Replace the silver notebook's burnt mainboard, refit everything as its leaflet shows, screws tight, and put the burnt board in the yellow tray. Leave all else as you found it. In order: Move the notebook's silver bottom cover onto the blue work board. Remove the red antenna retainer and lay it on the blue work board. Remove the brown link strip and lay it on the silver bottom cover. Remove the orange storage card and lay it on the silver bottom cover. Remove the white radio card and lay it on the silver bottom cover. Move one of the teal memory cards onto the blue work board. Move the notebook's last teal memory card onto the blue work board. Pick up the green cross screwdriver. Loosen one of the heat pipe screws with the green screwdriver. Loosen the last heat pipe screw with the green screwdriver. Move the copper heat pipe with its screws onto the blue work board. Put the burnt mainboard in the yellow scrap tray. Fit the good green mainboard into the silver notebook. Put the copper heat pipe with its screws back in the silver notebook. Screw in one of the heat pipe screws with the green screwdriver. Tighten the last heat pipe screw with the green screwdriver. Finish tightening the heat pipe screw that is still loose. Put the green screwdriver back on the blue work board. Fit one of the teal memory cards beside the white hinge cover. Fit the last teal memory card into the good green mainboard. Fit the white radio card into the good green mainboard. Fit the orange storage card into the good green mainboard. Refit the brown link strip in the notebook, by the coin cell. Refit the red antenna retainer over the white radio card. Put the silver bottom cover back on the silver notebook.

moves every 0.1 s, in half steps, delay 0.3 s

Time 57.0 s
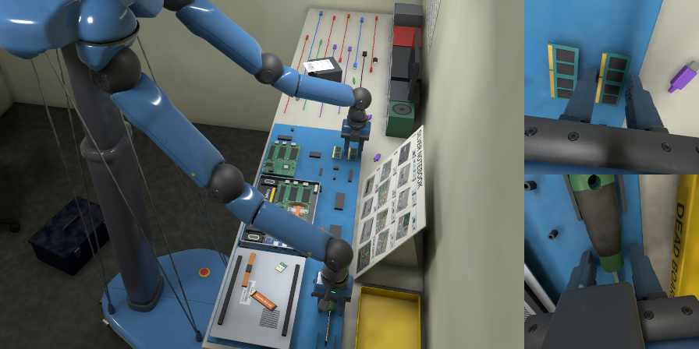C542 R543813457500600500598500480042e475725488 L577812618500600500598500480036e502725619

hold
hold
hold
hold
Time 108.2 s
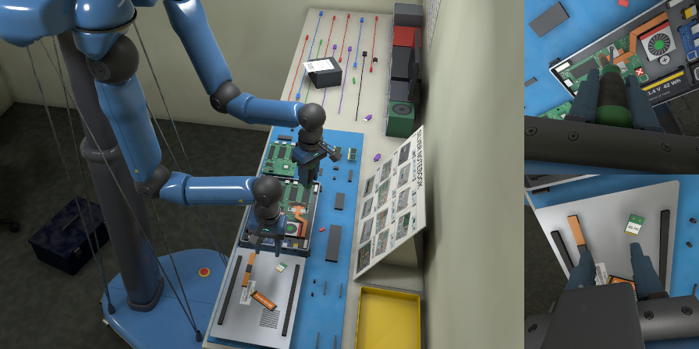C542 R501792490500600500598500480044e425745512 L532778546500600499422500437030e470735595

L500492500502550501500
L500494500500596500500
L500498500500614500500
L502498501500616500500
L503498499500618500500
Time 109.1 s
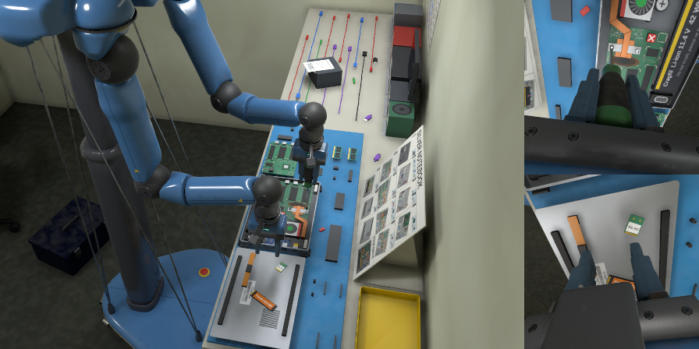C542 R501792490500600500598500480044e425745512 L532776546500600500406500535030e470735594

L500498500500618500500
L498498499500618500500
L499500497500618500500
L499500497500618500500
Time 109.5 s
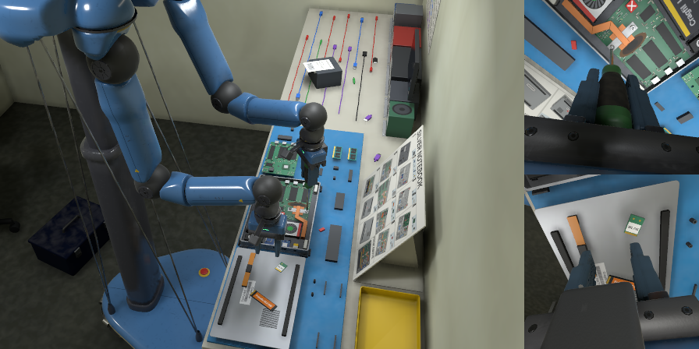C542 R501792490500600500598500480044e425745512 L532777546500600500469500595030e471735594

L498498499500618500500
L498498499500618500500
L498500499500618500500
L498500499500618500500
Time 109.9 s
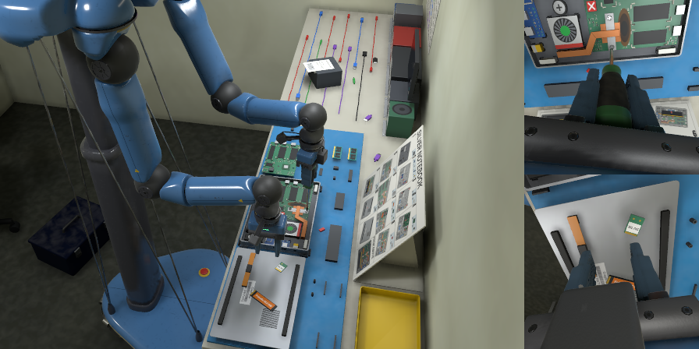C542 R501792490500600500598500480044e425745512 L532777546500600500555500583030e470735594

L497498501500618500500
L497498501500618500500
L497500501501618498500
L497500501501618498500
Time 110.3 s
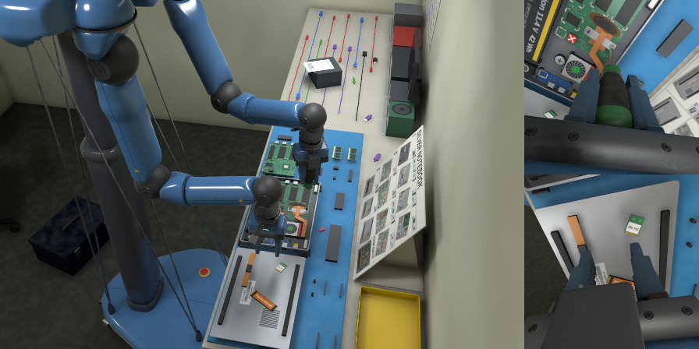C542 R501792490500600500598500480044e425745512 L532777545500600500600500498030e470735594

L497500501500610500500
L499504502500568500500
L499508502500516500500
L500506500500454500500
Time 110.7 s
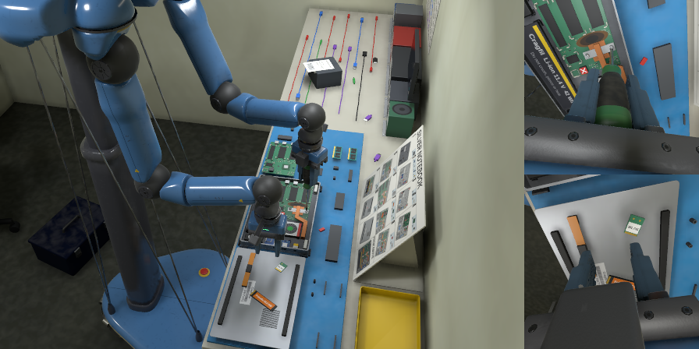C542 R501792490500600500598500480044e425745512 L531777545500600500569500428030e470735594

L501504498499406502500
L501502498499384502500
L501502498498382499500
L501502498498382499500
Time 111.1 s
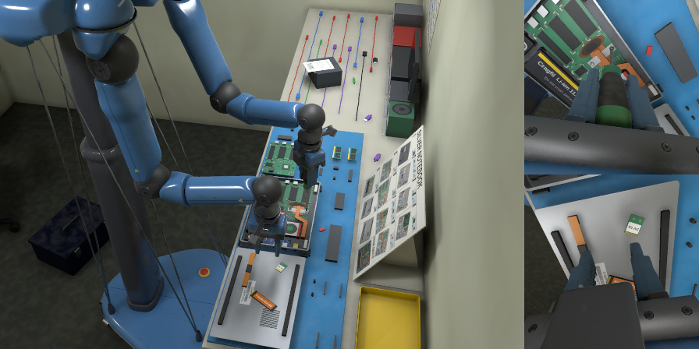C542 R501792490500600500598500480044e425745512 L531777546501600500557500418030e470735594

L501502498498382499500
L503502499498382499500
L503502499498380499500
L504502500497380501500
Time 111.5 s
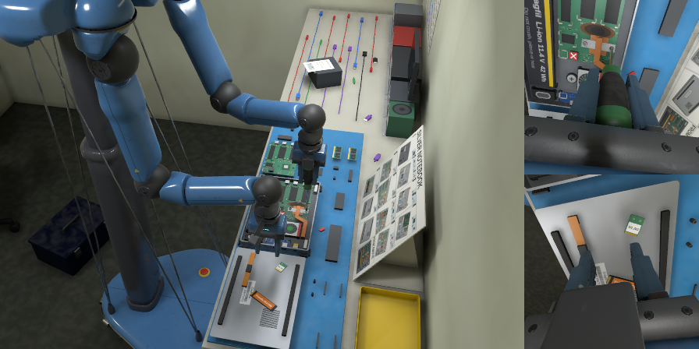C542 R501792490500600500598500480044e425745512 L532778546500600500600500492030e470735594

L504502502498382499500
L502502501500382500500
L502502501500380500500
L502502501500382500500
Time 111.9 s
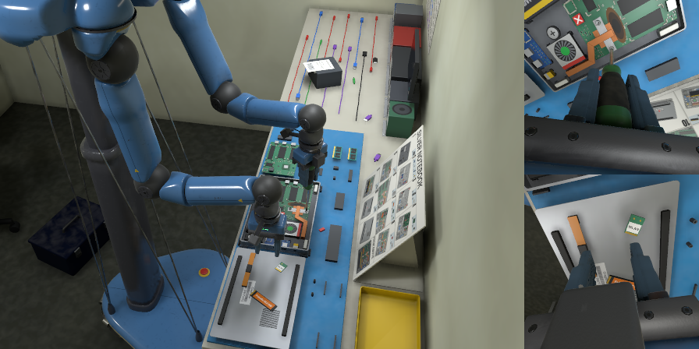C542 R501792490500600500598500480044e425745512 L532777546500600500559500580030e470735594

L501502503499382497500
L499502502501382498500
L499502502500382500500
L499502502500382500500
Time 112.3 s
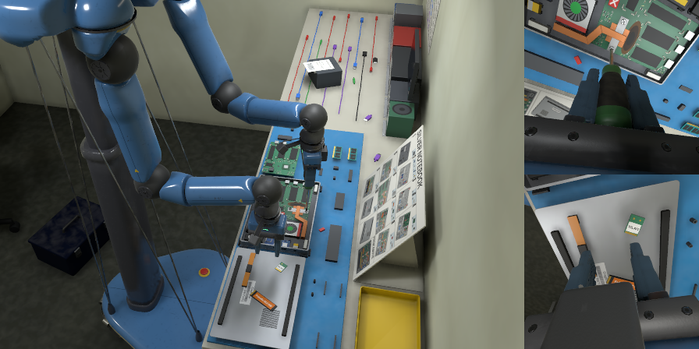C542 R501792490500600500598500480044e425745512 L532777546499600500485500599030e471734594

L499502502500380500500
L497502501500382500500
L497502501501382498500
L497502501500382500500
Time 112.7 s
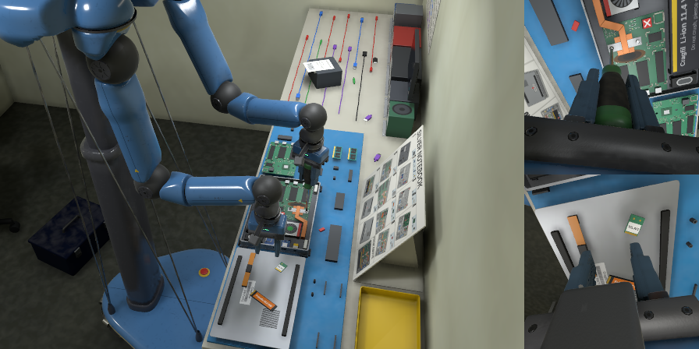C542 R501792490500600500598500480044e425745512 L532777546500600500413500550030e470735594

L498502499500390500500
L498502499502432501500
L500502500502476501500
hold
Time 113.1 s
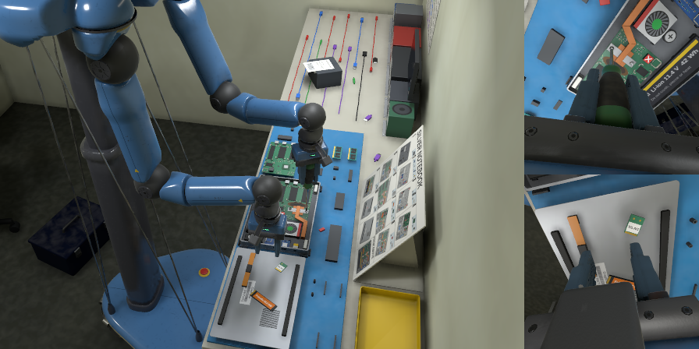C542 R501792490500600500598500480044e425745512 L532777546500600499411500454030e470735595

hold
L499498502
L499492502500510500500
L499492502500550500500
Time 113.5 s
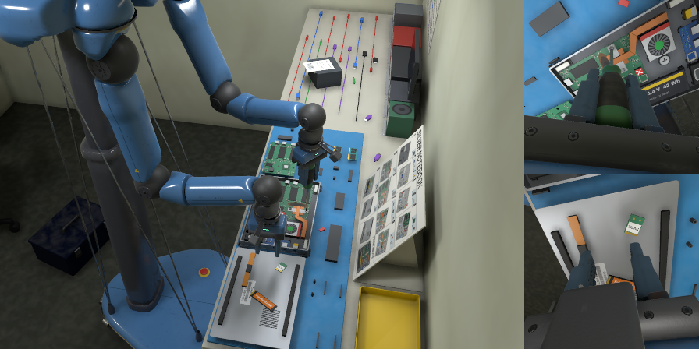C542 R501792490500600500598500480044e425745512 L532777546500600500423500436030e470735594

L500496500500594500500
L500498500500616500500
L503498499500618500500
L503498499500618500500
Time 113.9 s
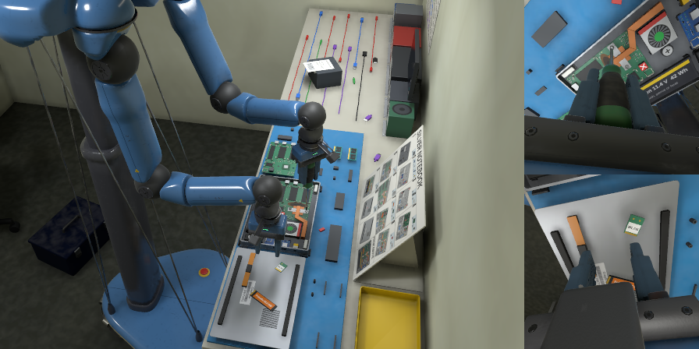C542 R502792490500600500598500480044e425745512 L532777547500600500409500459030e470735594

L503498499500618500500
L501498498500618500500
L501500498500618500500
L501500498500618500500
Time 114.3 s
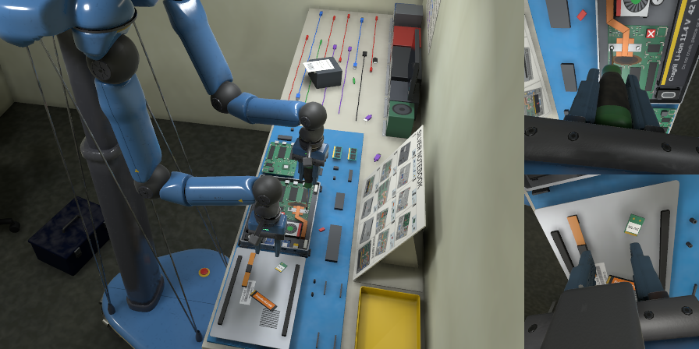C542 R501792490500600500598500480044e425745512 L532776546500600500411500546030e470735594

L500498500500618500500
L498498499500618500500
L499498497500618500500
L499500497500618500500
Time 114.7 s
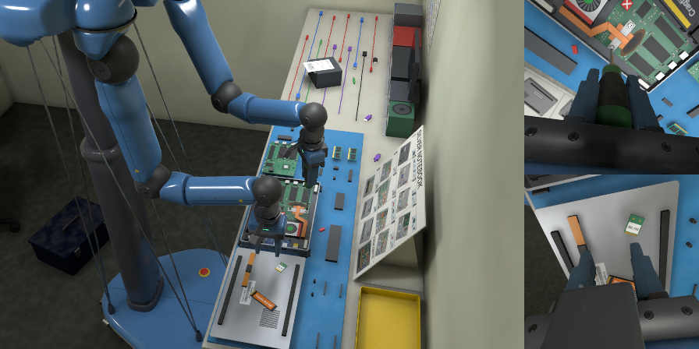C542 R501792490500600500598500480044e425745512 L532776546500600500491500600030e471734594

L498500499500618500500
L498498499500618500500
L498498499500618500500
L497498501500618500500
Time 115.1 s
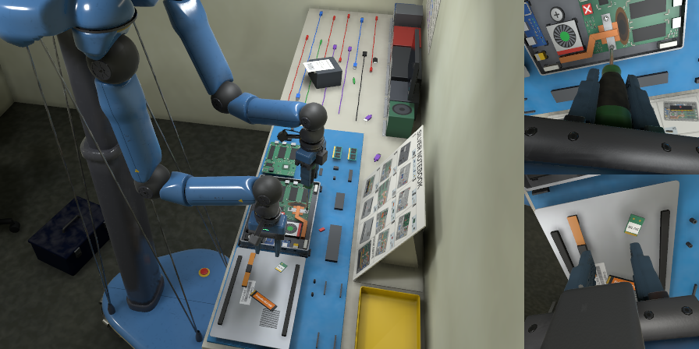C542 R501792490500600500598500480044e425745512 L532777546500600500564500577030e471734594

L497500501500618500500
L497500501500618500500
L497498501500618500500
L497498501500618500500
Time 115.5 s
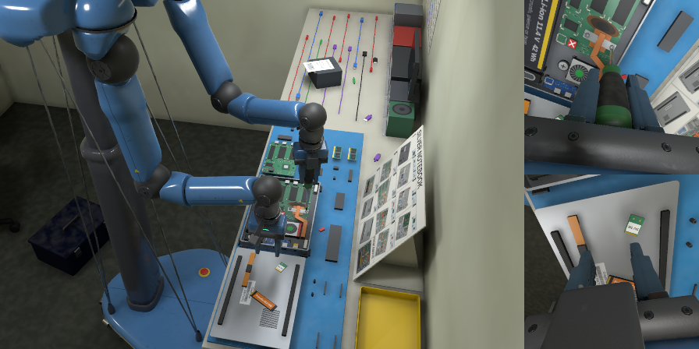C542 R501792490500600500598500480044e425745512 L532776546500600500600500498030e470735594

L497500501500610500500
L499504502498568499500
L500508500498516499500
L500506500500454500500
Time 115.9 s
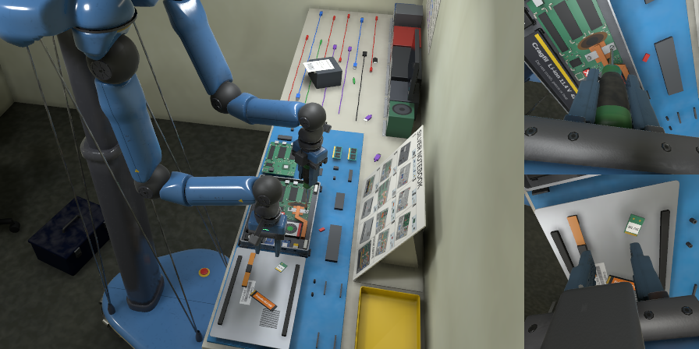C542 R501792490500600500598500480044e425745512 L531777546500600500553500415030e470735594

L499504497500406500500
L501504498499386502500
L501502498499382502500
L501502498498382499500
